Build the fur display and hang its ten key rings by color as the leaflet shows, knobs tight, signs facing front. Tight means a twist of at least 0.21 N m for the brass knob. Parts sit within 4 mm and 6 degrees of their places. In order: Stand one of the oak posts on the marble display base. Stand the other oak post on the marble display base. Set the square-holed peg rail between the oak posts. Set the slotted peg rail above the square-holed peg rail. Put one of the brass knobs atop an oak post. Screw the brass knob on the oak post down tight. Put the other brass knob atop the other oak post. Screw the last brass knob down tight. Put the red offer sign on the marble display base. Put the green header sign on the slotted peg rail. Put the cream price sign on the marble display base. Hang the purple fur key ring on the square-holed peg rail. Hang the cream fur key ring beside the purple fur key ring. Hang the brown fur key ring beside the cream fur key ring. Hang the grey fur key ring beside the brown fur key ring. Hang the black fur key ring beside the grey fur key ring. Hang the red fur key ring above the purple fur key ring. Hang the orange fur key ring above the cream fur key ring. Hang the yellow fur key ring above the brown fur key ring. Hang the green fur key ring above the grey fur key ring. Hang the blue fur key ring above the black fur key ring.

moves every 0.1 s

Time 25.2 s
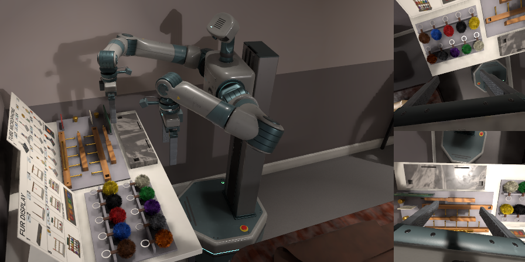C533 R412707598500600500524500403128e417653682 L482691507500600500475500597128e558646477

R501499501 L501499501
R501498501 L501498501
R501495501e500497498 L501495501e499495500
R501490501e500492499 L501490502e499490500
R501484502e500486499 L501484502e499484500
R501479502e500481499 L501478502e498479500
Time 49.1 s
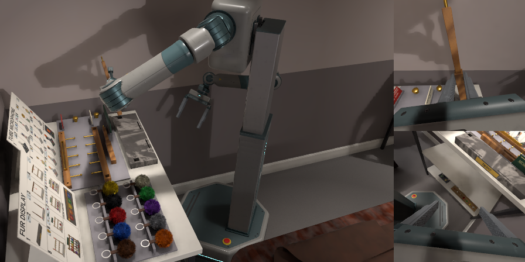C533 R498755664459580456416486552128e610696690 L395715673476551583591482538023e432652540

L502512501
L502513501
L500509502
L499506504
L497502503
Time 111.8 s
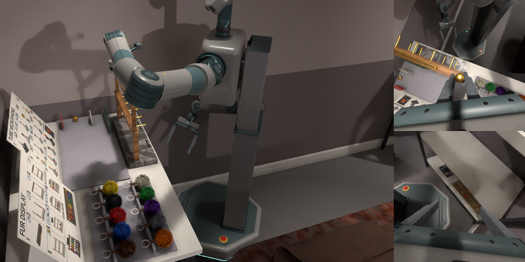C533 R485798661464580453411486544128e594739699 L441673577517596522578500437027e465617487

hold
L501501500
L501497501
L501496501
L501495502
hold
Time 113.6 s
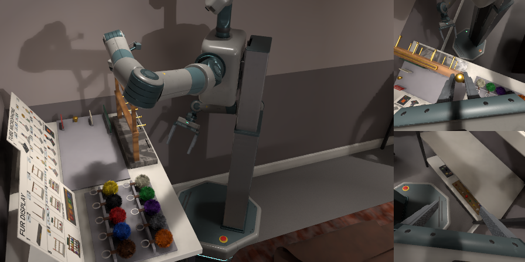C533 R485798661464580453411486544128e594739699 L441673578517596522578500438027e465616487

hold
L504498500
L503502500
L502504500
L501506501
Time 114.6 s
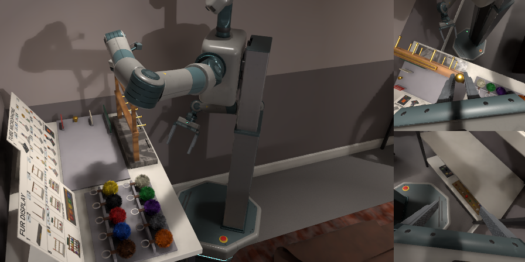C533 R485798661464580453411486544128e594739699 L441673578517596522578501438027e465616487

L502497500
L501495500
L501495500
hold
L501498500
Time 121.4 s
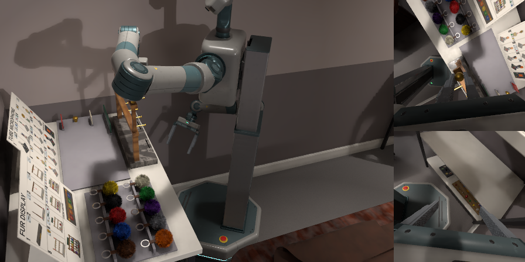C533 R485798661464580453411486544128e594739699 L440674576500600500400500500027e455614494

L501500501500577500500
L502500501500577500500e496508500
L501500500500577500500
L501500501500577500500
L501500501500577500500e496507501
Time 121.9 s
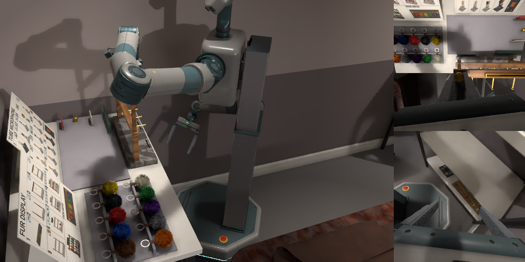C533 R485798661464580453411486544128e594739699 L440674576500600500459500591027e454617494

L501500501500576500500
L502500501500576500500
L502500501500577501500e497506500
L502500501500577501500
L501500501500565500500
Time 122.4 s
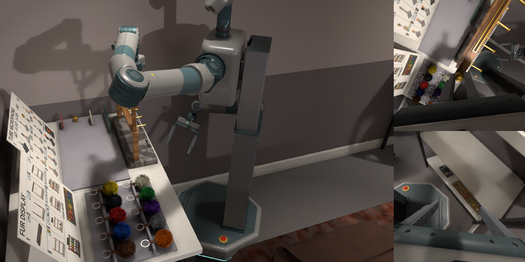C533 R485798661464580453411486544128e594739699 L440674576500600500558500581027e452620494

L501500501500542500500
hold
hold
hold
hold
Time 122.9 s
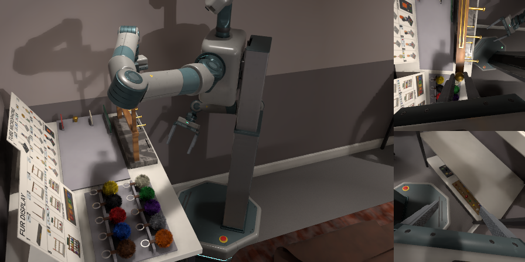C533 R485798661464580453411486544128e594739699 L440674576500600500584500555027e451621494

hold
L501500501500500500515
hold
hold
hold
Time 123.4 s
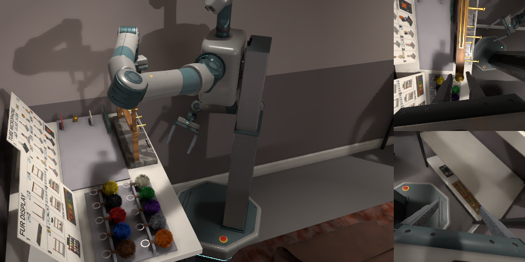C533 R485798661464580453411486544128e594739699 L440674576501600500584500555042e451621494

L502499501500487501500
L502499500500466501500e504495499
L502499500500445501500
L501499500500432500500
L501499501500427500500e504491500
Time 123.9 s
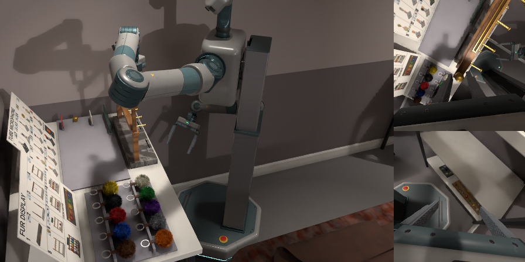C533 R485798661464580453411486544128e594739699 L440674576500600500550500587042e452620494

L501498501500426500500
L501498501500425500500
L502498501500425500500e504493499
L502499501500425500500
L502499501500425501500e505491499
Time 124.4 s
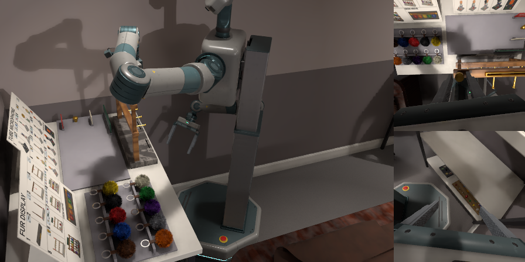C533 R485798661464580453411486544128e594739699 L440674576500600500444500583042e454617494

L501499501500425501500
L501499501500425501500e505491499
L501499501500425500500
L501499501500425500500e505491499
L501499501500425500500
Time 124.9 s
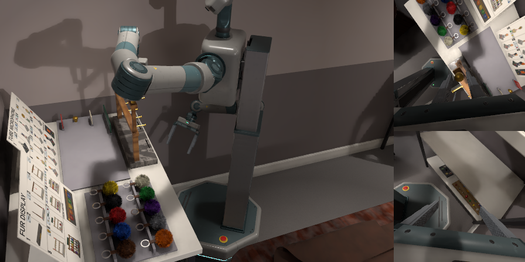C533 R485798661464580453411486544128e594739699 L440674576500600500400500495042e455613494

L502499501500424501500
L502498501500424501500e505491499
L502499501500425501500
L501499501500425501500e505490500
L501499501500425500500
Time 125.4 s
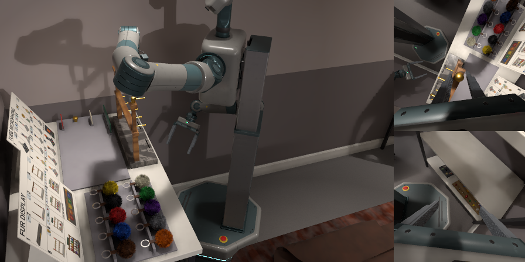C533 R485798661464580453411486544128e594739699 L440674576500600500452500412042e457610494

L501499500500425500500e506490500
L501498500500425500500
L501498501500425501500
L502499501500425501500e506489501
L502499501500425501500
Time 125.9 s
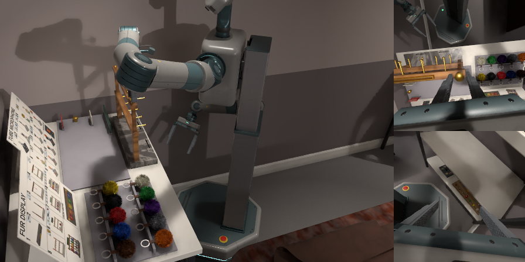C533 R485798661464580453411486544128e594739699 L440674576500600500550500414042e459607494

L502499501500425500500e507487502
L501499501500437500500
L501499501500458500500
hold
hold
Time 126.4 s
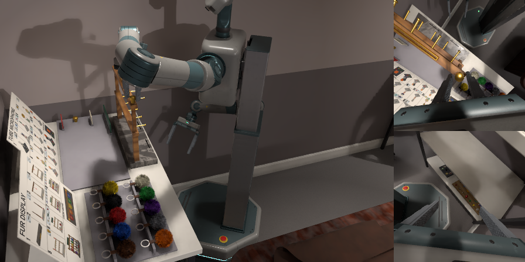C533 R485798661464580453411486544128e594739699 L440674576500600500593500463042e461603495

hold
hold
hold
L501499501500500500460
L501499500500500500460
L501499500500500500473
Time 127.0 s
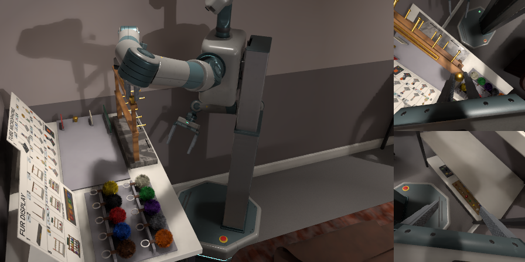C533 R485798661464580453411486544128e594739699 L440674576500600500593500464027e461603495

hold
L502499501500513500500
L502499501500534500500
L502499501499555500500e495507499
L501499501500568500500
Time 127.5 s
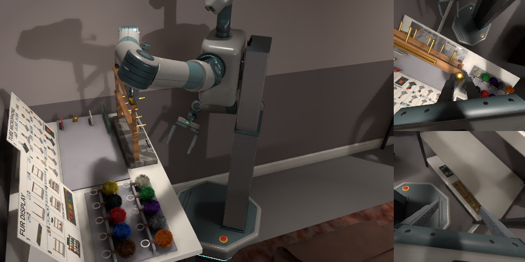C533 R485798661464580453411486544128e594739699 L440674576500600500580500440027e460605494

L501499501500573500500e496508499
L501499501500574500500
L501499501500575500500
L501499501500575500500e495509499
L501499501500575500500
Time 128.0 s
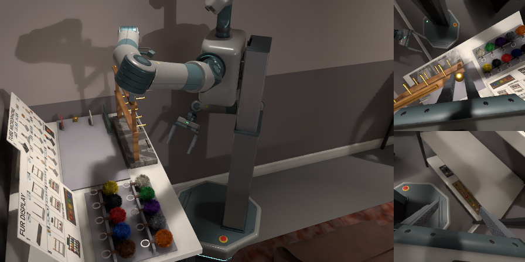C533 R485798661464580453411486544128e594739699 L440674576500600500492500400027e458609494

L502499501500575500500
L502499501500575500500e496509499
L502499500500576500500
L501499501500576500500e497506500
L501499501500576500500
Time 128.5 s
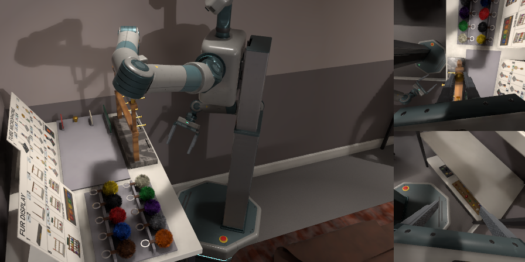C533 R485798661464580453411486544128e594739699 L440674576500600500411500455027e456612494

L501499501500575500500
L501499501500575500500e496507500
L501499501500575500500
L502499501500575500500
L502499501500576500500e496508500
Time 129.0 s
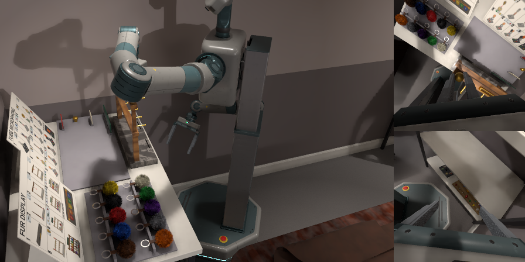C533 R485798661464580453411486544128e594739699 L440674576500600500415500553027e454615494

L502500501500576500500
L501500501500576500500e497507500
L501500501500575500500
L501500501500575500500
L501500500500575500500e497507500
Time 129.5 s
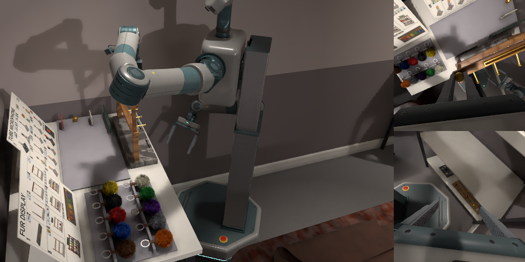C533 R485798661464580453411486544128e594739699 L440674576500600500502500600027e453618494

L501500501500575500500
L502500501500575500500
L502500501500563500500e498505500
L501500501500542500500
hold
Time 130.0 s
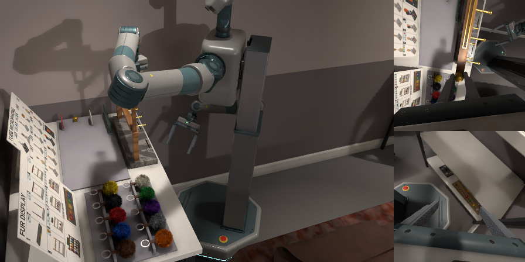C533 R485798661464580453411486544128e594739699 L440674576500600500580500560027e452620494

hold
hold
hold
hold
L502500500500499500515
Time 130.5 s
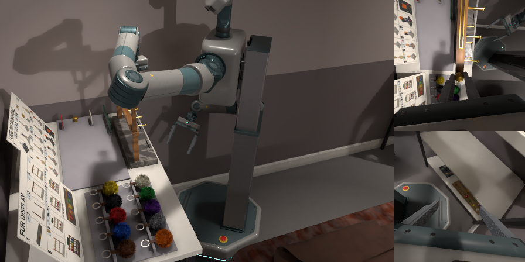C533 R485798661464580453411486544128e594739699 L440674576500600500584500554027e452620494

hold
hold
L501499501
L501498501500488500500
L501498501500466500500
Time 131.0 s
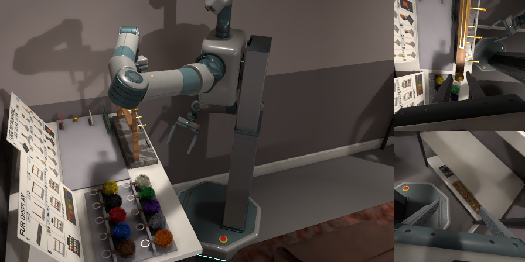C533 R485798661464580453411486544128e594739699 L440674576500600500581500559042e452621494

L501499501500445500500
L502499501500432501500e504493499
L502499501500427501500
L502499501500426500500
L501499501500425500500e504492499
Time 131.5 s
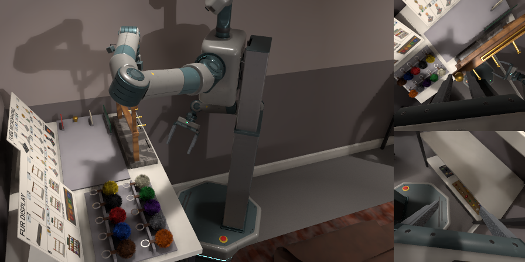C533 R485798661464580453411486544128e594739699 L440674576500600500502500600042e453619494

L501499501500425500500
L501499501500424500500
L502498501500424500500e505491499
L502499501500424500500
L501499501500425501500
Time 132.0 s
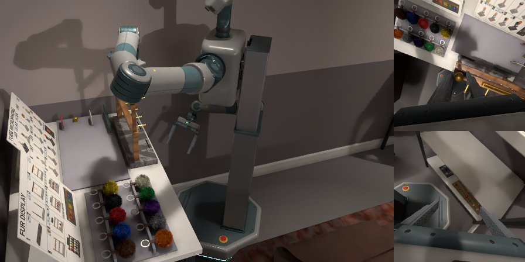C533 R485798661464580453411486544128e594739699 L440674576500600500415501553042e454615494

L501499501500425501500e505492499
L501498501500425501500
L501499500500425500500e506491499
L502499501500425500500
L501499501500425500500
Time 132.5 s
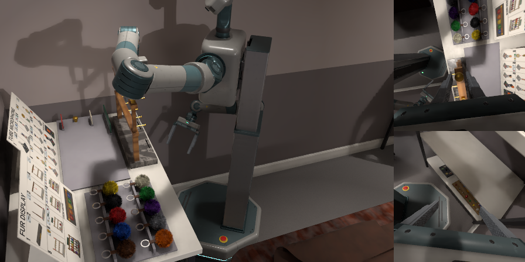C533 R485798661464580453411486544128e594739699 L440674576500600500410500456042e456612494

L502499501500424501500e505491500
L501499501500424501500
L502498501500424501500e506489500
L501498501500425500500
L501499500500425500500e506489500
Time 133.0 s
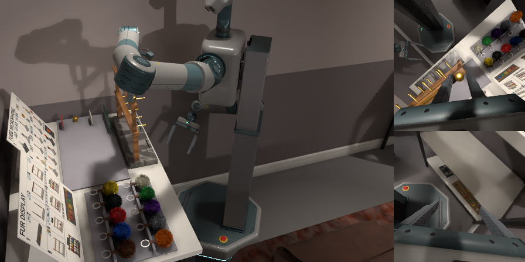C533 R485798661464580453411486544128e594739699 L440674576500600500492500400042e458609494

L501499500500425500500
L501499501500425501500
L502499501500425501500e506489502
L502499501500424500500
L502499501500437500500
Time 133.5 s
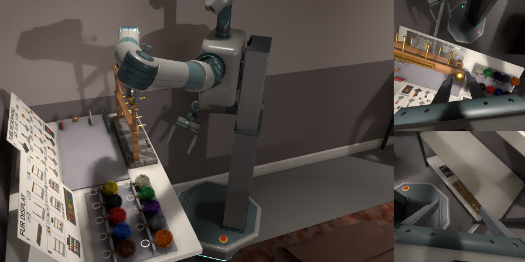C533 R485798661464580453411486544128e594739699 L440674576500600500581500441042e460605494

L501498501500458500500
hold
hold
hold
hold
hold
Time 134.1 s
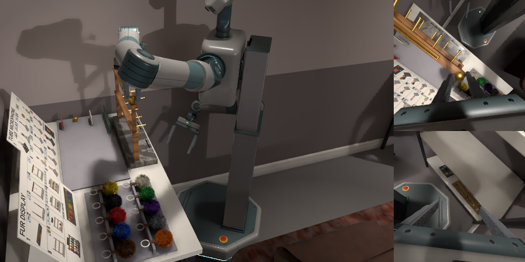C533 R485798661464580453411486544128e594739699 L440674576500600500594500465042e461604494

L502499500500500500460
L502499500500500500460
L502499500500500500460
L501499501500500500490
L501499501499513500490e499498501
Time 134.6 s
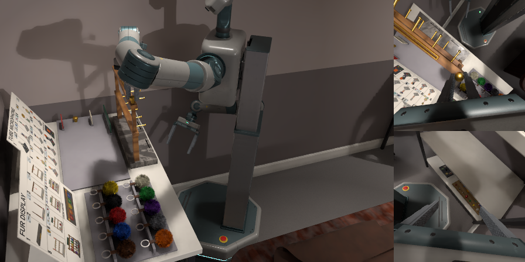C533 R485798661464580453411486544128e594739699 L440674576500600500594500465027e461604494

L501499501499534500490
L501499501500555500500e496506500
L501500501500568500500
L501500500500573500500
L502500501500575500500e495509499
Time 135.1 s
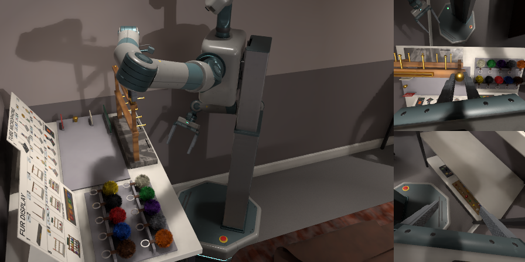C533 R485798661464580453411486544128e594739699 L440674576500600500542500409027e459606494

L502500501500575500500
L502500501500575500500
L501500501500575500500e495509500
L501500501500576500500
L501500500500576500500
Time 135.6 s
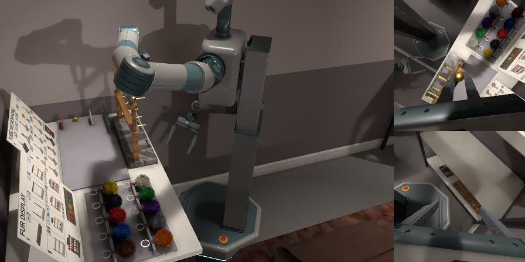C533 R485798661464580453411486544128e594739699 L440674576501600500445500417027e457610494

L502500500500576500500e497508499
L502500501500575501500
L502500501500575501500
L501500501500576500500e496507500
L501500501500576500500
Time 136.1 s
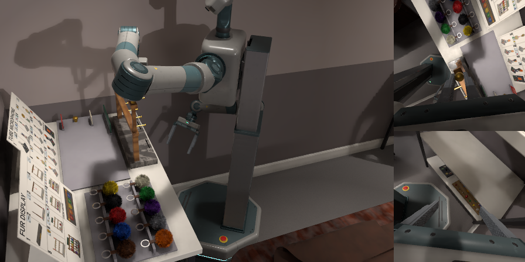C533 R485798661464580453411486544128e594739699 L440674576500600500400500505027e455614494

L501500501500576500500
L502500501500575500500e496508500
L501500501500575500500
L501500501500575500500
L501500501500576500500e496507500
